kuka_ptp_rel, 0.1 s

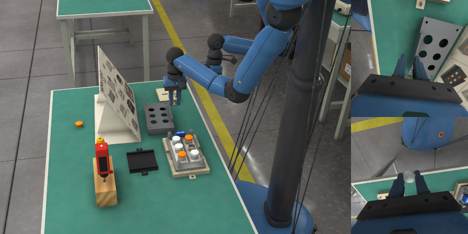R joints -8 -33 138 0 -105 -2, 227 -194 117, 0 0 -100, -17 98 0, 31. L joints -44 16 88 0 -104 -39, 406 -96 99, 0 0 -100, 99 12 0, 22. Torso joints 756. Base. Camera 486 1501 1089, -4 -83 -56, -100 5 1

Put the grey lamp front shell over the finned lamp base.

R: PTP_REL {A1 -0.02, A2 -0.05, A3 0.03, A4 0.00, A5 0.03, A6 0.02}
R: GRIP(27.8)
L: PTP_REL {A1 0.60, A2 0.66, A3 -2.42, A4 0.04, A5 1.65, A6 -0.95}
